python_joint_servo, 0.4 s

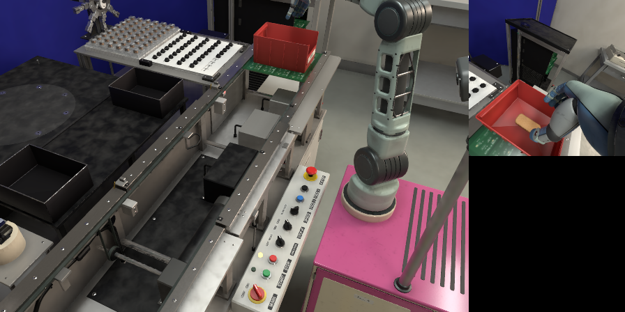R joints 45 5 8 88 165 -55 -117, 735 -454 1110, 33 14 -93, 5 -99 -13, 53, tips 13 7 104, 18 72 105, 3 72 105, -11 73 102, -23 74 92. Camera 307 1012 1687, 31 -69 -66, -91 -42 1
arm.servo_j([0.790, 0.091, 0.145, 1.544, 2.872, -0.955, -2.045])
arm.gripper.move(0.053)
arm.move_thumb(0.013, 0.007, 0.104)
arm.move_index(0.018, 0.072, 0.105)
arm.move_middle(0.003, 0.072, 0.105)
arm.move_ring(-0.011, 0.073, 0.102)
arm.move_little(-0.023, 0.074, 0.092)

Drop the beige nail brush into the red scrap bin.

arm.servo_j([0.973, 0.064, 0.339, 1.539, 2.864, -0.992, -2.044])
arm.move_thumb(0.013, 0.007, 0.105)
arm.move_middle(0.003, 0.073, 0.105)
arm.move_ring(-0.011, 0.072, 0.102)
